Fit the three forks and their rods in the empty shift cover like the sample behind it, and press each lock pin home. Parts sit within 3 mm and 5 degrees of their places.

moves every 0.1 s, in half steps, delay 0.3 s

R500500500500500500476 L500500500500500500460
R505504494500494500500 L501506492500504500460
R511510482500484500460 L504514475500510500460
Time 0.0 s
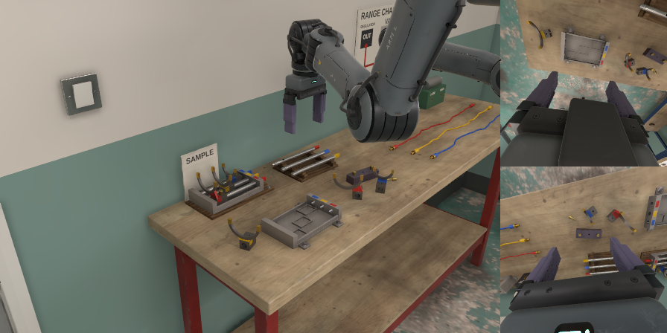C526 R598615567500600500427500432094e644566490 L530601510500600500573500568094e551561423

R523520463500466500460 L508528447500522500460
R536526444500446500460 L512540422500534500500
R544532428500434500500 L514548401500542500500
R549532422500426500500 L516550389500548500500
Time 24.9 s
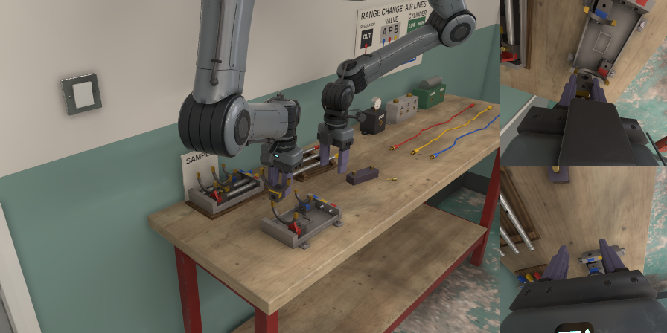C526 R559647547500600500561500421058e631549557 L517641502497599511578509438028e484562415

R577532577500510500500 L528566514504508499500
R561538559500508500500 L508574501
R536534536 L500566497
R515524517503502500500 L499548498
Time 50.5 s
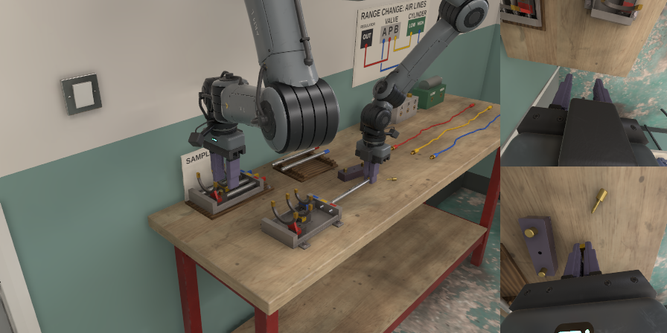C526 R590670565502600501568500427008e639541561 L482625482500600501568500427042e515554399

R495496496
R490496493498500504500
R487498489
R490498490
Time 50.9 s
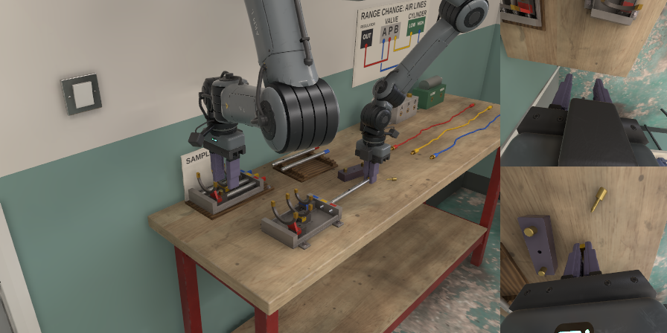C526 R590670565502600500568499427008e639540561 L482625482500600501568500427042e515554399

R494498495
hold
R498500497
hold
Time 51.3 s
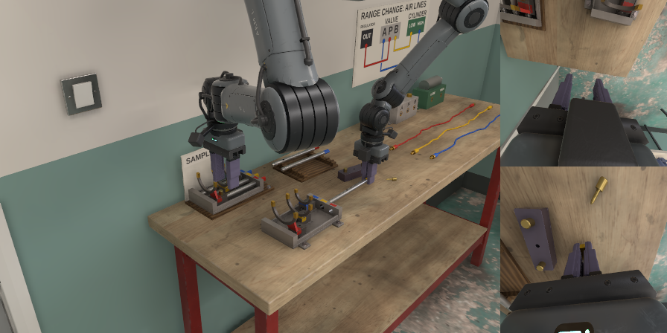C526 R588670563500600500568500427008e638541560 L482625483500600501568500427042e515554399

hold
R494498495
R486498488
R475500476500500500500
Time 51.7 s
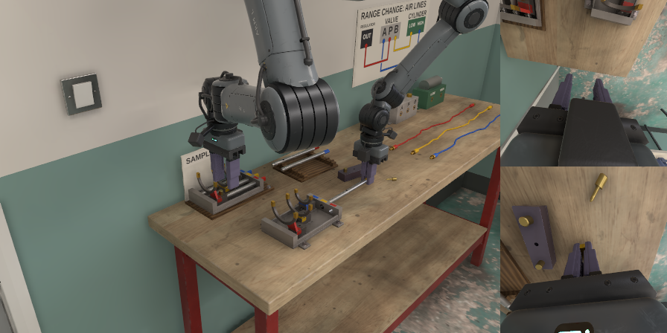C526 R588670562500600500568500427008e638541560 L482625482500600501568500427042e515554399

R466500468
R459500461
R456500460
R456500460
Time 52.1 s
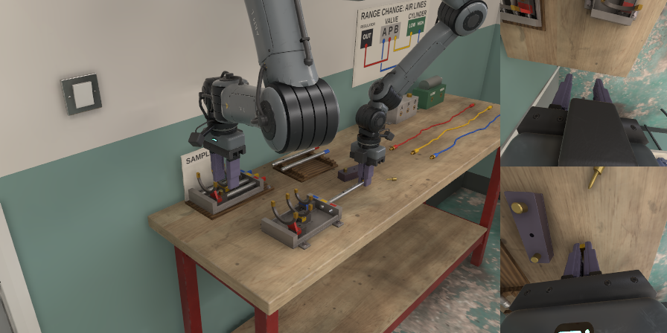C526 R584670559500600500568500427008e637542559 L482625483500600501568500427042e515554399

R456500460
R456500458
R456500458
R455500459
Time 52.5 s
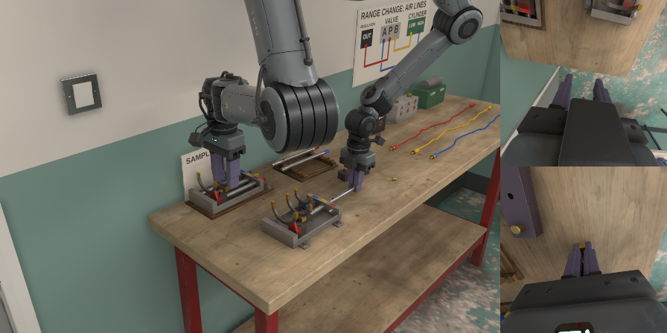C526 R574670550501600500568500427008e634547555 L482625483500600500568500427042e515554399

R456500460
R457500462
R459500461
R464500464
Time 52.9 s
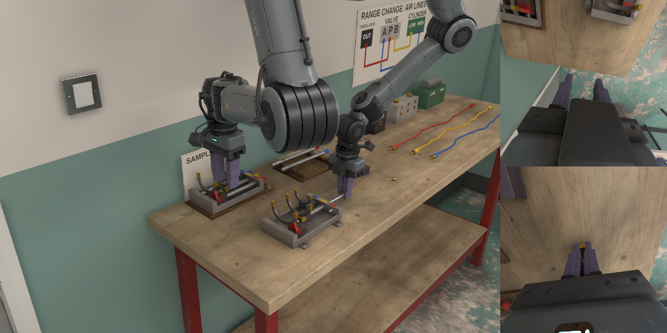C526 R566670542501600500568500427008e629552551 L482625483500600500568500427042e515554399

R471500471
R477500479
R483500483
R489500488
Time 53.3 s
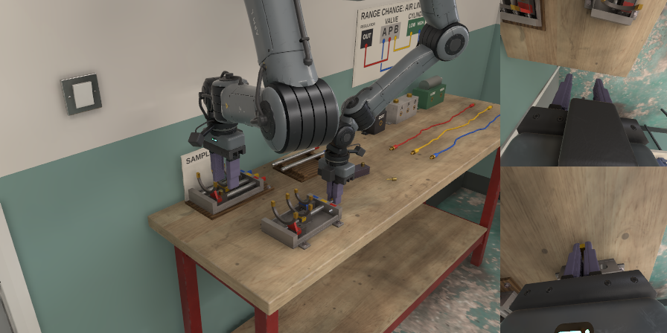C526 R556670533501600500568500427008e623556547 L482625482500600500568500427042e515554399

R492500493
hold
hold
R499500498
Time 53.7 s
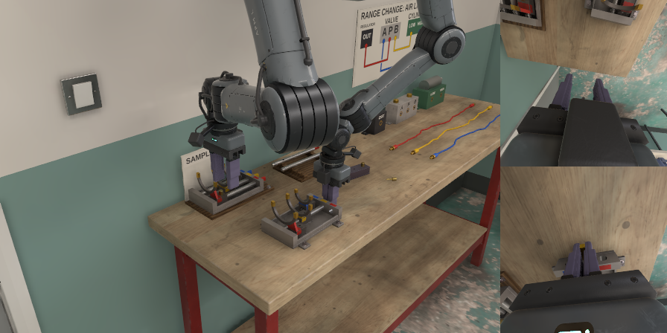C526 R553670530500600500568500427008e620558546 L482625482500600501568500427042e515554399

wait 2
R498500497
R496500495
hold
R494500495
hold
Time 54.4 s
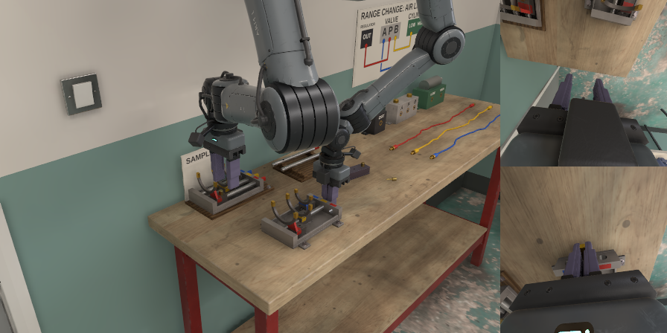C526 R552670529500600500568500427008e620558545 L482625483500600501568500427042e515554399

hold
R499500498
hold
hold
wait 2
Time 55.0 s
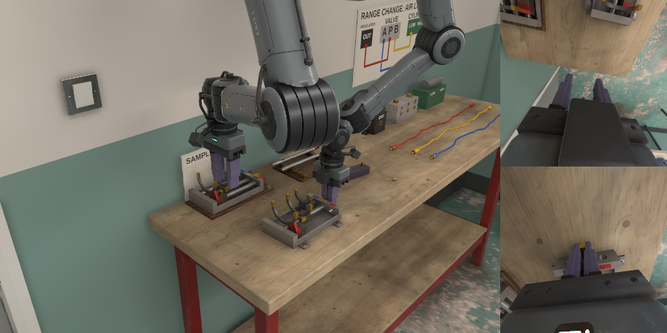C526 R552670529500600500568500427008e620558545 L482625483500600501568500427042e515554399

hold
hold
R500500500
R500500500498500501513
R500500500500500500500
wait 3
R500500500
hold
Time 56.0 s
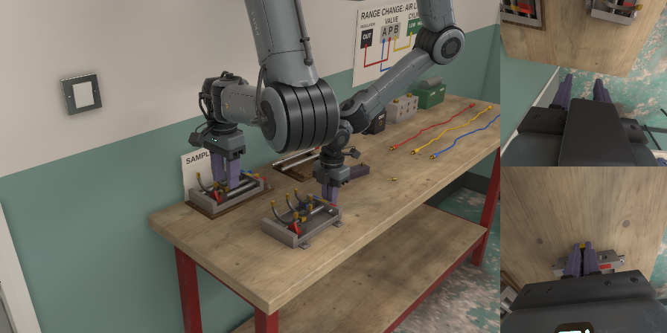C526 R552670530501600500568500427015e620558545 L482625483500600501568500427042e515554399

R499492498
R496482495
R496464505
R501442522
R506438552
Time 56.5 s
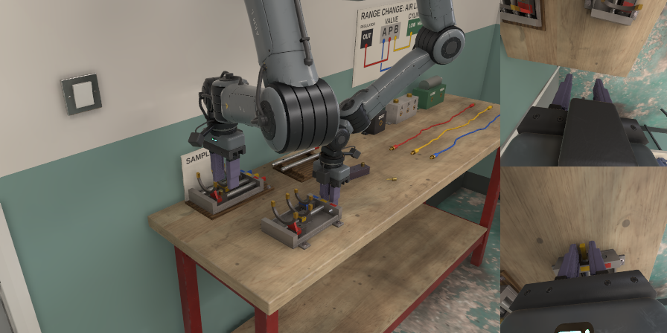C526 R552669529500600500568500427021e620558545 L482625482500600501568500427042e515554399

R512448583500502500500
R515464611500504500500
R519478623
R517486627499502498500
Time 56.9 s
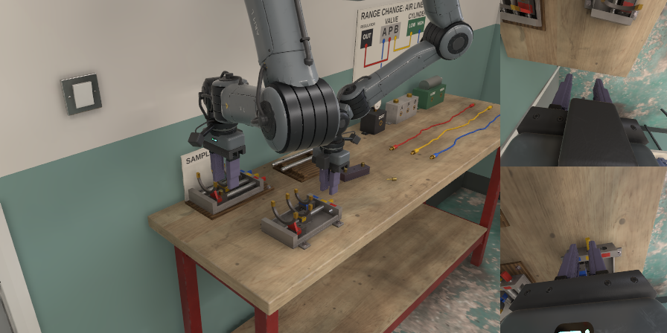C526 R552660532500600500568500427021e626555547 L482625482500600501568500427042e515554399

R518490629499504498500
R519494630500504500500
R519496630
R516500630500502500500
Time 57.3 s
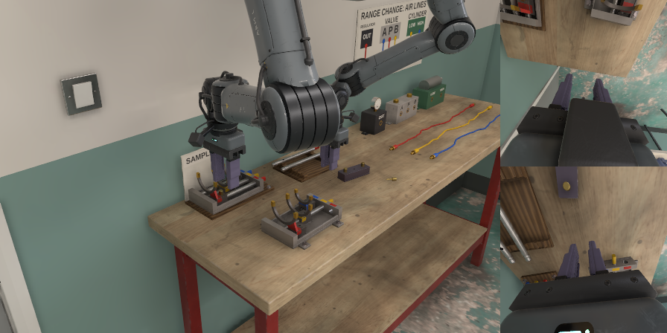C526 R556653560500600500567500425021e628552552 L482625482500600501568500427042e515554399

R516502630500504500500
R515506618
R514514604500502500500
R510518574
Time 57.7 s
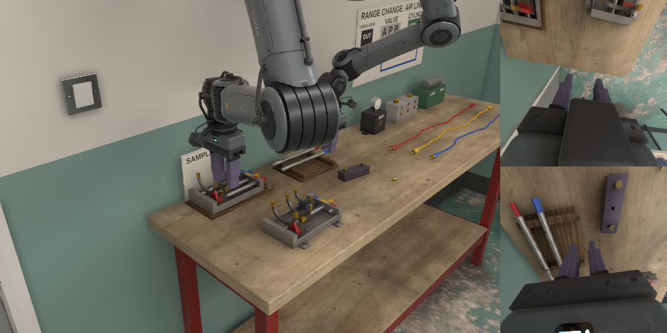C526 R559652586500600500565500424021e624550562 L482625482500600501568500427042e515554399

R506518542502502499500
R503514518
hold
hold
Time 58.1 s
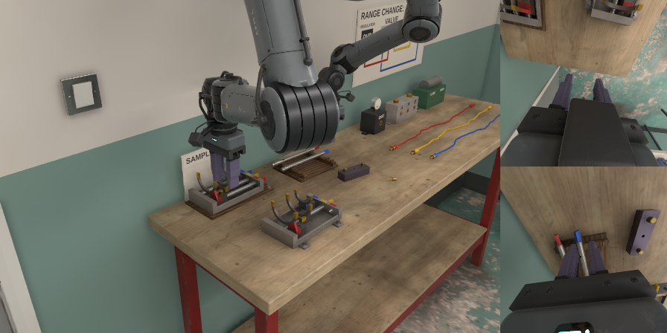C526 R563654612500600499564499423021e615548571 L482625483500600501568500427042e515554399

hold
R500502500
R500510500498500504500
R498520501494500509500
R498532501491500512500
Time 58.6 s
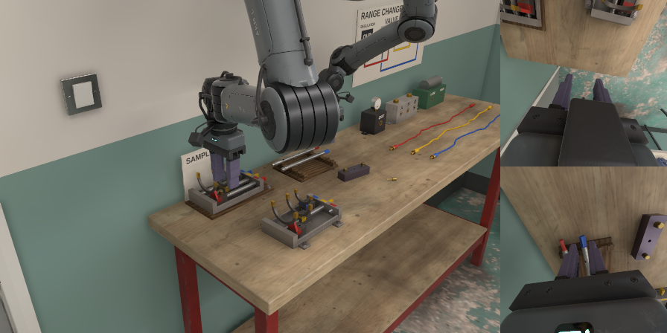C526 R563656615501600500563500422021e613549572 L482625482500600501568500427042e515554399

R498542501489498513500
R499542498492498509500
R499532498495500506500
R499520498
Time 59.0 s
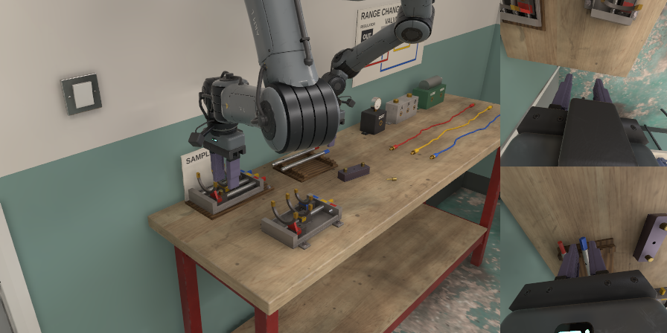C526 R563661615495600496563500422021e610549573 L482625483500600501568500427042e515554399

R500512500
hold
hold
R502500499500500500478
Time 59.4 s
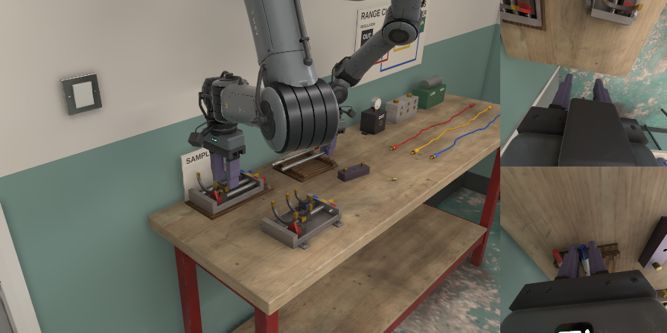C526 R563668615490599491564500423021e603551574 L482625482500600501568500427042e515554399

hold
hold
hold
hold
